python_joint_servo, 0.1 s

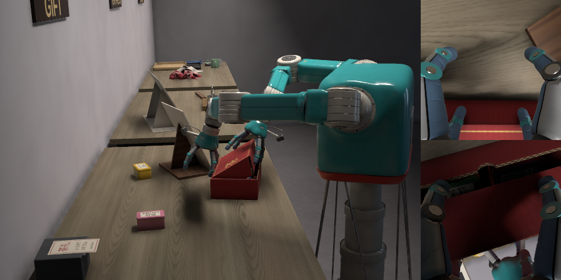R joints 85 43 -85 122 58 -67 58, 417 -51 120, 39 26 -88, 59 66 46, 126, tips 0 -71 124, 78 0 121, 0 73 123, -73 0 123. L joints 89 13 -86 61 -105 74 38, 566 2 77, 30 7 -95, 82 -52 22, 111, tips 0 62 123, 62 0 124, 0 -63 123, -67 0 122. Torso joints 451. Base. Camera -160 1715 665, 36 -90 -26, -93 -36 -3
right.servo_j([1.488, 0.753, -1.481, 2.138, 1.009, -1.165, 1.017])
right.gripper.move(0.126)
right.move_thumb(0.000, -0.071, 0.124)
right.move_index(0.078, 0.000, 0.121)
right.move_middle(0.000, 0.073, 0.123)
right.move_ring(-0.073, 0.000, 0.123)
left.servo_j([1.557, 0.230, -1.500, 1.064, -1.830, 1.290, 0.671])
left.gripper.move(0.111)
left.move_thumb(0.000, 0.062, 0.123)
left.move_index(0.062, 0.000, 0.124)
left.move_middle(0.000, -0.063, 0.123)
left.move_ring(-0.067, 0.000, 0.122)
torso.move(0.451)
base.move(0.000, 0.000, 0.000)

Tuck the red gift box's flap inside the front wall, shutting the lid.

right.servo_j([1.493, 0.696, -1.504, 2.139, 0.984, -1.271, 1.122])
right.move_thumb(0.000, -0.073, 0.123)
right.move_index(0.070, 0.000, 0.124)
right.move_middle(0.000, 0.072, 0.123)
right.move_ring(-0.072, 0.000, 0.123)
left.servo_j([1.557, 0.228, -1.502, 1.066, -1.831, 1.290, 0.670])
left.gripper.move(0.110)
left.move_thumb(0.000, 0.061, 0.123)
left.move_index(0.062, 0.000, 0.123)
left.move_middle(0.000, -0.062, 0.124)
left.move_ring(-0.068, 0.000, 0.122)
